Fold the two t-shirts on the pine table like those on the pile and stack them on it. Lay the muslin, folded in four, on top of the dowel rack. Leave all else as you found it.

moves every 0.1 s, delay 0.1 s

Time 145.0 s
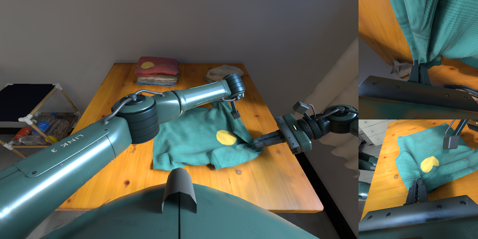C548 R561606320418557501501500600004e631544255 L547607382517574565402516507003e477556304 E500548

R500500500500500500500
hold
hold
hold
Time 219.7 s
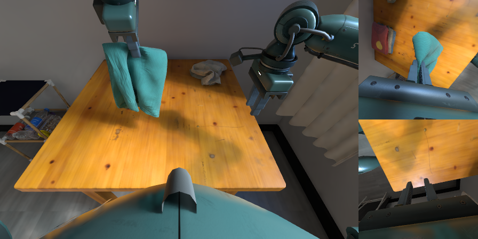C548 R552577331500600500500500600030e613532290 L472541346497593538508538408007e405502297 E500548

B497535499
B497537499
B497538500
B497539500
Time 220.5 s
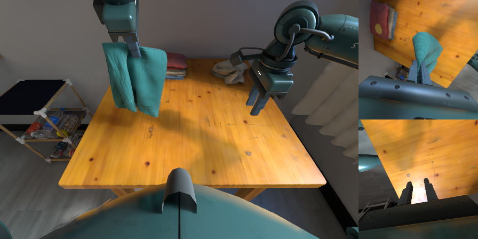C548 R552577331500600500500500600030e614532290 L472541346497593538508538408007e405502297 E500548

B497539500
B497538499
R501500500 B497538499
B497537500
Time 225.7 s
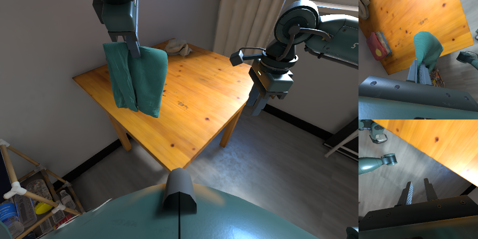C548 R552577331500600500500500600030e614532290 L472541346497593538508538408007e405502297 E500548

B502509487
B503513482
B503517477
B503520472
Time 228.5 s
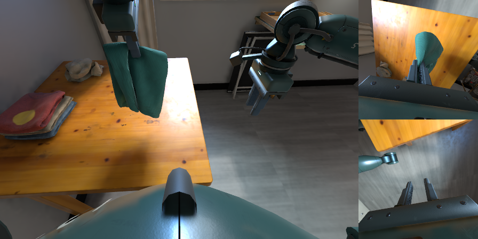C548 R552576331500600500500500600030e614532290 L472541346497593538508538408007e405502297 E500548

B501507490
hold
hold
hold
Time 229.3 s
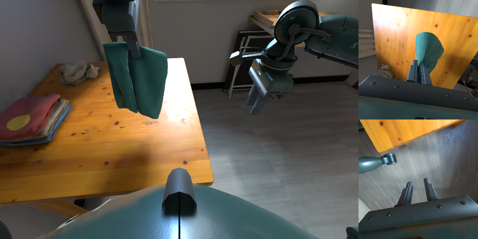C548 R552577331500600500500500600030e614532290 L472541346497593538508538408007e405502297 E500548

E514497
E541491
E575483
E600477
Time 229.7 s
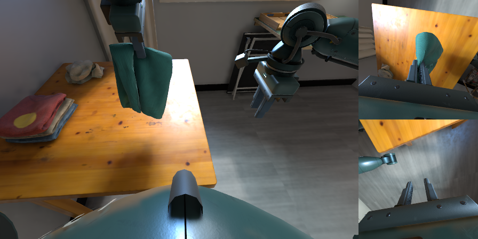C547 R557577328500600500506500600030e616532283 L478541348499593538503538407007e409502302 E503547

E609475
E597478
E567485
hold
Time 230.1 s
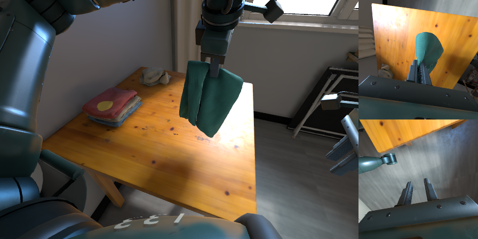C541 R592579294500600500547500588030e627534228 L528543345515593535464538415007e446504332 E528542

hold
hold
hold
hold
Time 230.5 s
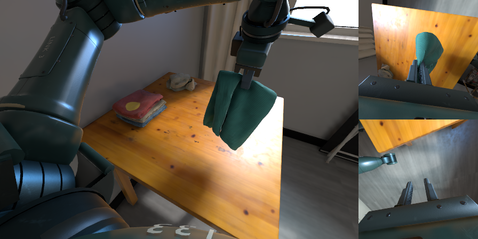C540 R598579282500600500557500582030e626534212 L542544340519593533454538420007e458505337 E535540

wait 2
L490498511502500499500
L480496522504499498500
L476495528504499497500
L477496527504500497500
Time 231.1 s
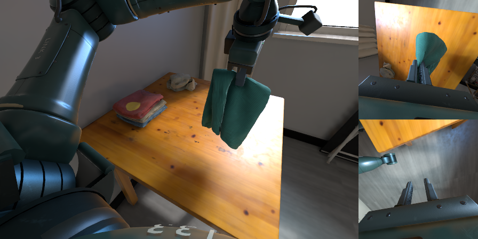C540 R599579282500600500557500582030e625534212 L537543345520591536455541421007e453506338 E535540

L477496527504499497500
L476496527504499498500
L477495526504499498500
L477495526505499497500
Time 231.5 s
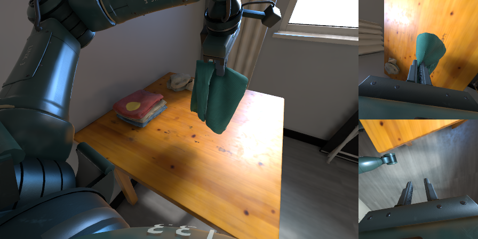C540 R599579282500600500557500582030e626534212 L527541356523588541458547423007e441510338 E535540

L477496527505499497500e474507496
L477497527504499498500
L478496527504499498500
L478497527504499497500
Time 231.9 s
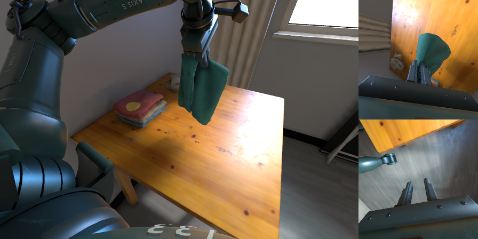C540 R599579282500600500557500582030e626534212 L517540368526584547461554425007e430514337 E535540

L478497527504499497500
L478498527504500498500
L480499526504500498500
L481499525504500498500
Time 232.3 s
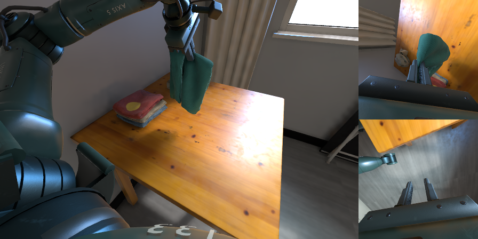C540 R599579282500600500557500582030e626534212 L507538380529581552463559428007e422519335 E535540

L481499524504500498500
L481499524504500498500
L481500525504500497500
L481500525504500498500
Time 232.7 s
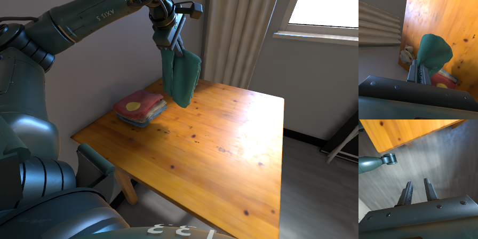C540 R599579282500600500557500582030e626534212 L499538390531577556465564431007e416523333 E535540

L481500524504500498500
L482500524504500498500e493503496
L482500525503500498500e494501496
L481500525503500498500
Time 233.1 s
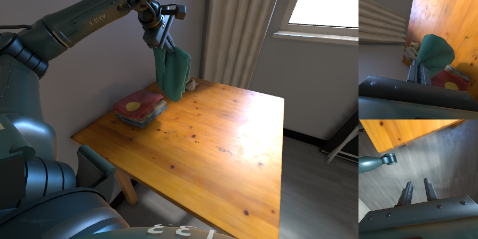C540 R599579282500600500557500582030e626534212 L490538401533573560467569435007e412525331 E535540

L482500524504500498500
L482501525504500498500
L482500525504500498500
L481500525504500498500
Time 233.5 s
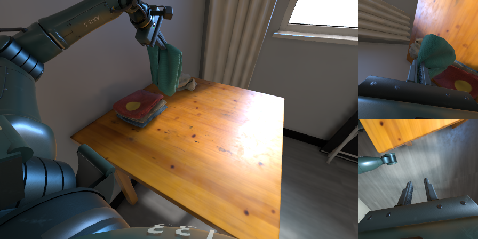C540 R599579282500600500557500582030e626534212 L482538412535569563469573438007e410527330 E535540

L481500525504500498500
L481500525504500498500
L482501524503500498500
L483500523503500498500
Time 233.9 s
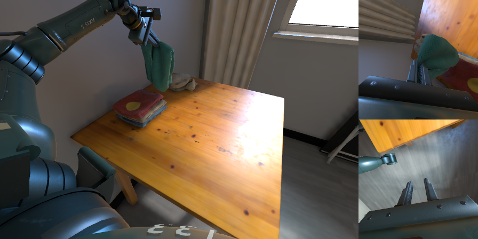C540 R599579282500600500557500582030e626534212 L474539423537564567471577442007e409529330 E535540

L490500514503500498500
L497500505
hold
hold
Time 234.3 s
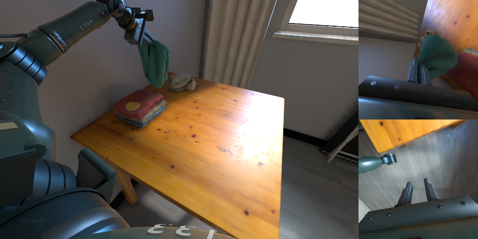C540 R599579282500600500557500582030e626534212 L469539429539561569473579445007e410529331 E535540

hold
hold
hold
hold
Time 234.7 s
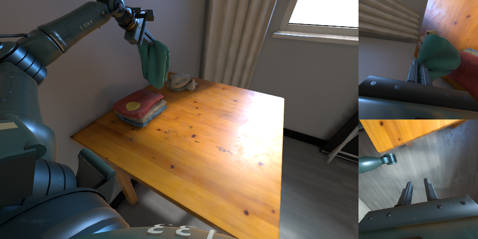C540 R599579282500600500557500582030e626534212 L469539429539561569473579445007e410529331 E535540

hold
hold
hold
hold
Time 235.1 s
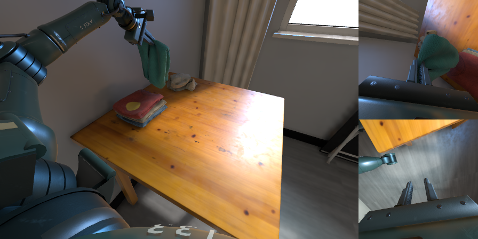C540 R599579282500600500557500582030e626534212 L469539429539561569473579445007e410529331 E535540

hold
hold
hold
hold
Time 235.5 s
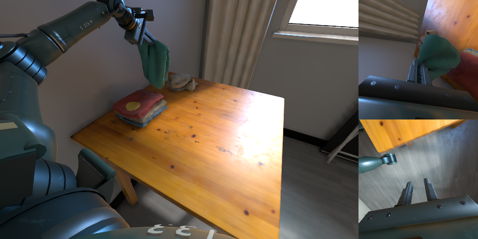C540 R599579282500600500557500582030e626534212 L469539429539561569473579445007e410529331 E535540

hold
hold
hold
hold
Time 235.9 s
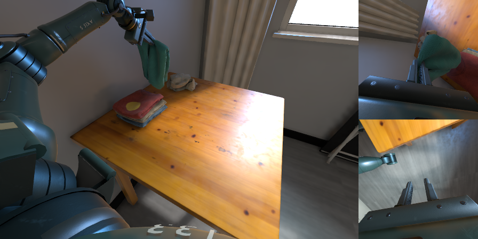C540 R599579282500600500557500582030e626534212 L469539429539561569473579445007e410529331 E535540

L500500500500500500500
hold
hold
hold
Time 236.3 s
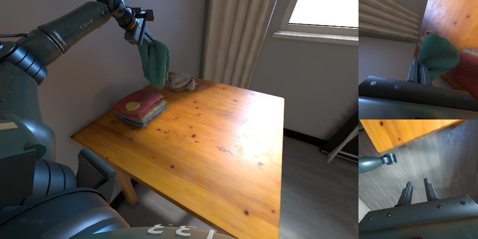C540 R599579282500600500557500582030e626534212 L469539429539561569473579445007e410529331 E535540

hold
hold
hold
hold
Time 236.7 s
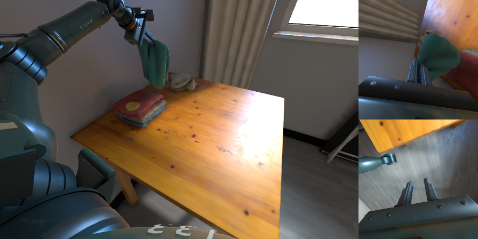C540 R599579282500600500557500582030e626534212 L469539429539561569473579445007e410529331 E535540

hold
hold
L506508501
L511517502
L514521503
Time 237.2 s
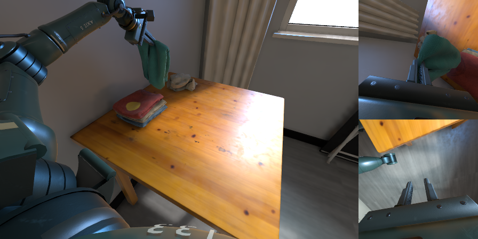C540 R599579282500600500557500582030e626534212 L470540429539561569473579445007e410529331 E535540

L512520503
L508519502
L502517501
L495513500
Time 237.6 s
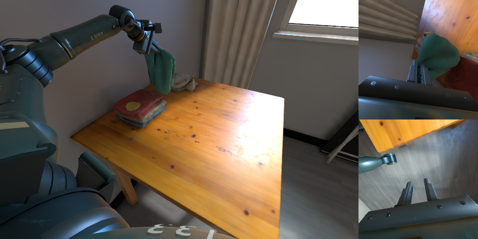C540 R599579282500600500557500582030e625534212 L475549431539561569473579445007e412531332 E535540

L489510499
L485508498
L483506498
L483504498
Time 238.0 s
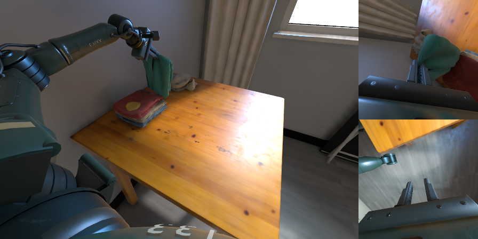C540 R599579282500600500557500582030e625534212 L471554430539561569473579445007e409533330 E535540

L483505498
L484507495
L484510492
L485512489
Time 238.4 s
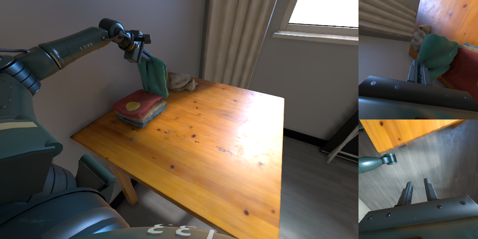C540 R599579282500600500557500582030e625534212 L464557429539561569473579445007e404535327 E535540

L486513486
L486514485
L487513486
L492508492
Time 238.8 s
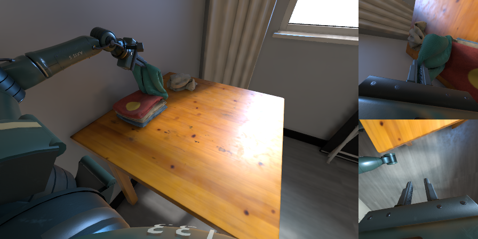C540 R599579282500600500557500582030e626534212 L457562423539561569473579445007e398538321 E535540

L498503497
hold
hold
hold
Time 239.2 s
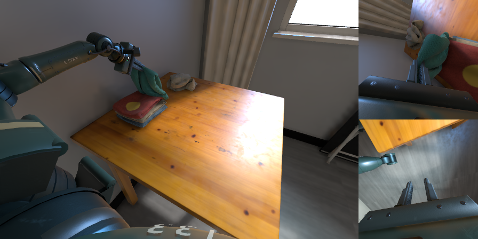C540 R599579282500600500557500582030e625534212 L456564421539561569473579445007e396539319 E535540

hold
hold
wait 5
L495506492
L491511485
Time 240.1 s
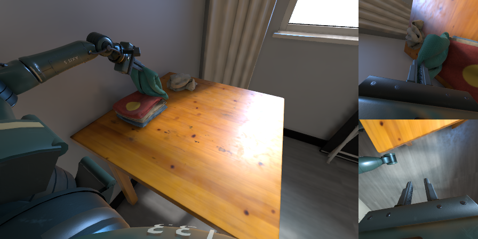C540 R599579282500600500557500582030e625534212 L455565421539561569473579445007e396539319 E535540

L489514481501500500500
L490514481
L490514481501500499500
L490514482
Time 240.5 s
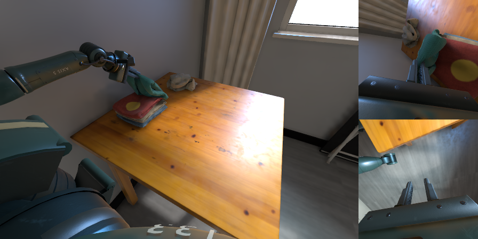C540 R599579282500600500557500582030e625534212 L451571413539561569473579445007e390541312 E535540

L490515482e490507481
L491515483e491508482
L492515484
L493515485501500500500
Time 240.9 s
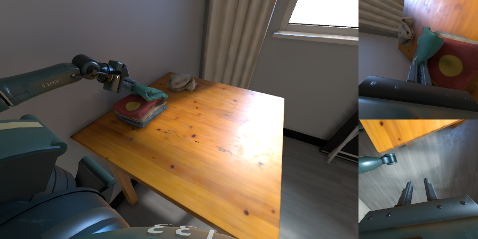C540 R599579282500600500557500582030e626534212 L447577405539560570474580446007e386543304 E535540

L492517485
L492516485
L492516485501500499500
L493516485
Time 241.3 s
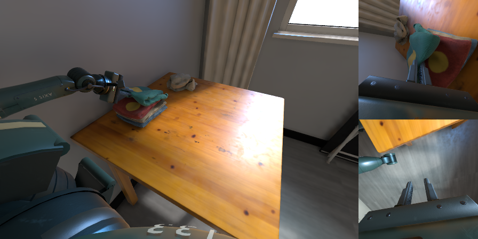C540 R599579282500600500557500582030e626534212 L443584398539559570474580446007e383545297 E535540

L494515486
L494513488
L495512489
L495511491501500499500
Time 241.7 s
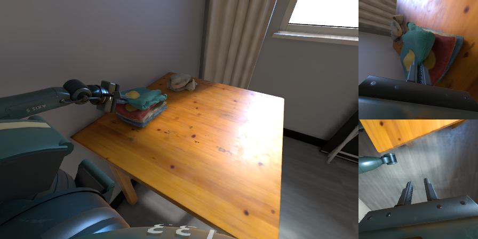C540 R599579282500600500557500582030e625534212 L441591392539559571474581447007e380545291 E535540

L496511491e497505489
L497511492
L498506495501500500500
hold
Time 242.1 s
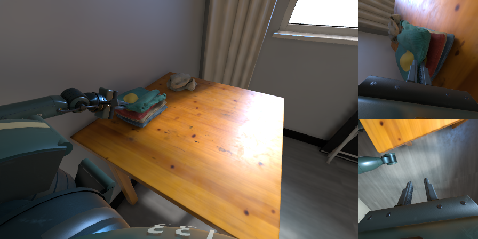C540 R599579281500600500557500582030e626534212 L439595389540558571475582448007e380546287 E535540

hold
hold
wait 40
L499501498
L498501496
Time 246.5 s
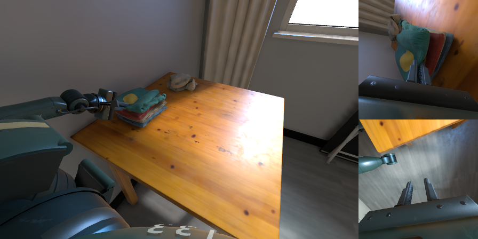C540 R599579282500600500557500582030e625534212 L439595389540557572475582448007e379546286 E535540

L498502495
L499501496
L499501497
hold
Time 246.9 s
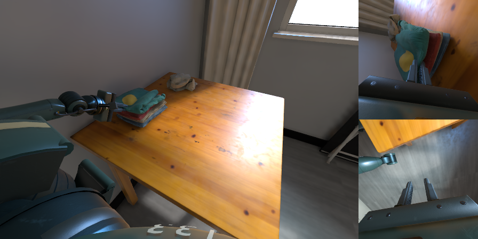C540 R599579282500600500557500582030e625534212 L438596387540557572475582448007e379546285 E535540

hold
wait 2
L499499500500500500517
L499499499
L499498499
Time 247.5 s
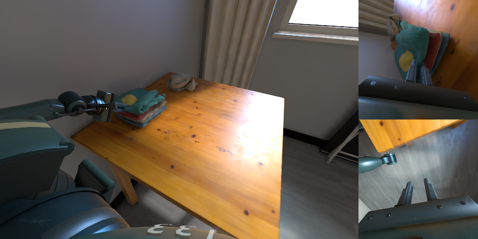C540 R599579282500600500557500582030e625534212 L438596387540557571475582448014e379546284 E535540

L500498499
hold
hold
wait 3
L496496493
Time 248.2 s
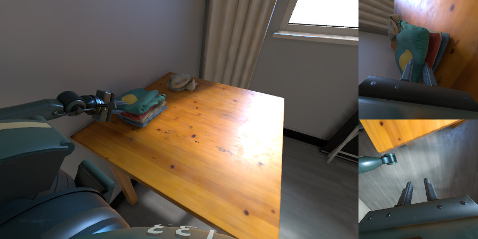C540 R599579282500600500557500582030e626534212 L438595386540557572475582448024e379546284 E535540

L492493486
L490491483
L491489485499500500500
L495486489497499500500
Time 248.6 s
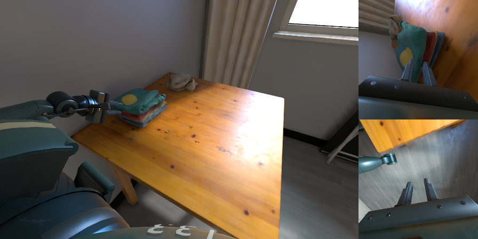C540 R599579282500600500557500582030e626534212 L435592381540557572475582448024e378545278 E535540

L499483493495498500500e499500493
L499482494494498501500
L499482495494499501500
L500489497496499500500
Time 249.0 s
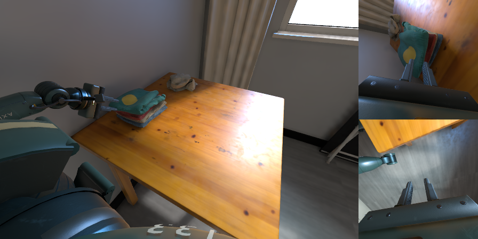C540 R599579282500600500557500582030e626534212 L434585377538563568476578442024e377544274 E535540

hold
hold
hold
L506493507495495497520
L511486514490490494500
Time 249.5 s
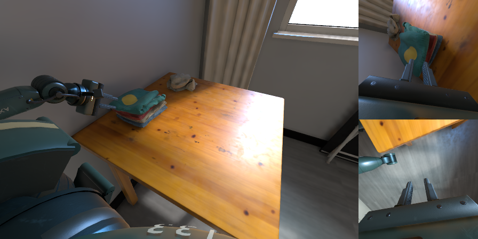C540 R599579282500600500557500582030e626534212 L434583377537564567477576440024e377543274 E535540

L514483517488488493500
L513484517488488493500
L513489517488487493500
L513493517489486493500
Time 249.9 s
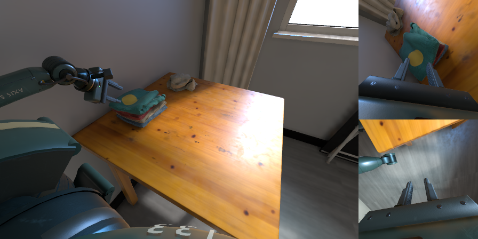C540 R599579282500600500557500582030e626534212 L439576384534571561495567426044e379542287 E535540

L512496517490486493500
L512498517490486493500
L512500517490485493500
L512500517490485494500
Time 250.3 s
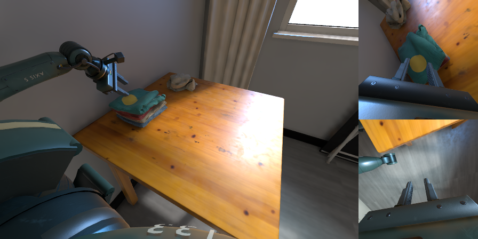C540 R599579282500600500557500582030e626534212 L444575391530578556518553417044e384540300 E535540

L512499517491486494500
L512499517491486494500
L512500517490485493500
L513501517490485493500
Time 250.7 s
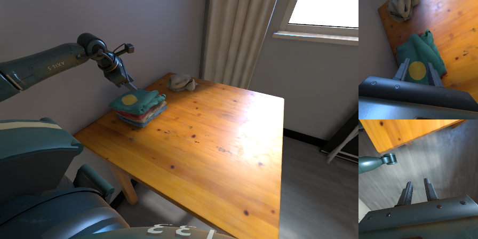C540 R599579282500600500557500582030e626534212 L450574399526583550540537417044e390539312 E535540

L513502518491485494500
L513504518491485495500
L513507519491485495500
L513509519492484496500
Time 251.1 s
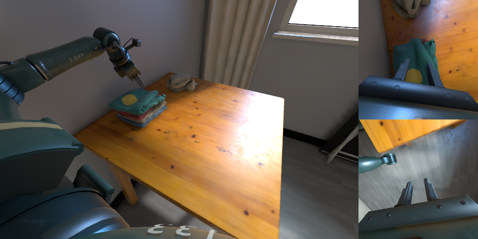C540 R599579282500600500557500582030e626534212 L455575406523587543562521424044e399539322 E535540

L513510519492484496500
L514510519492484496500
L514511519492484496500e528497518
L513510517493485496500e527496517
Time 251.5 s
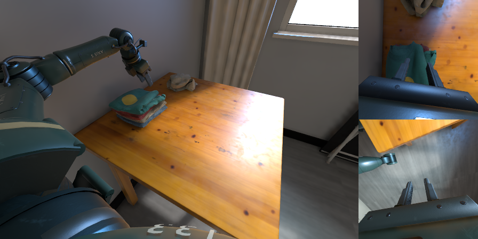C540 R599579282500600500557500582030e626534212 L461579415520591536579507439044e410539332 E535540

L507505511496490497500
L502502504
hold
hold
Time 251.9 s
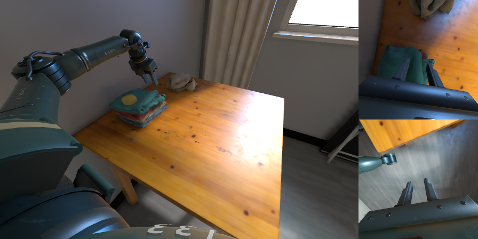C540 R599579282500600500557500582030e625534212 L464582420518593533588500452044e417538336 E535540

L501508502500500500494
L502516505
L504520507500500500495
L504518507
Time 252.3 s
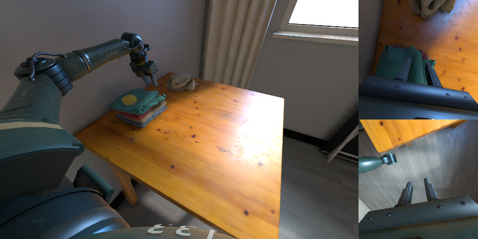C540 R599579282500600500557500582030e626534212 L465586421518593533588500452038e418539337 E535540

L503516505
L502515504
L502513503
L502512503
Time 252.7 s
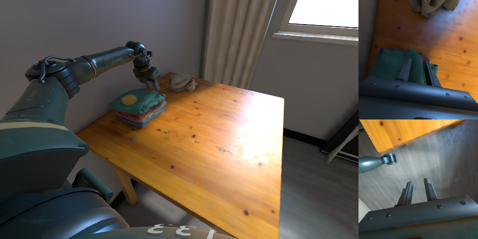C540 R599579282500600500557500582030e626534212 L466593423518593533587500452034e421541338 E535540

L502511503
L502511503
hold
hold
